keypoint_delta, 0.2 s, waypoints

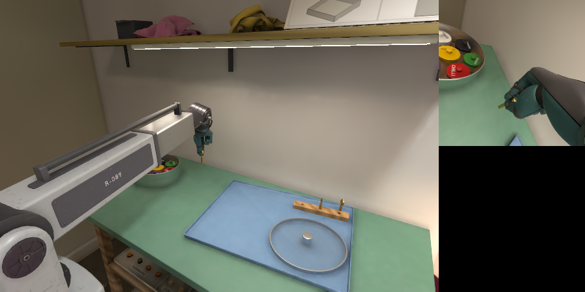R -93 436 1011, 1 100 0, -2 0 100, 0, tips 15 41 122, 23 52 120, 7 56 123, -8 29 66, -17 31 58. Base. Camera 586, -1 38 93, 100 3 0

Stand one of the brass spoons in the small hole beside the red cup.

R438498535501500499496500499t498506498i500499500m499494497r500500498l501499501 B500500500
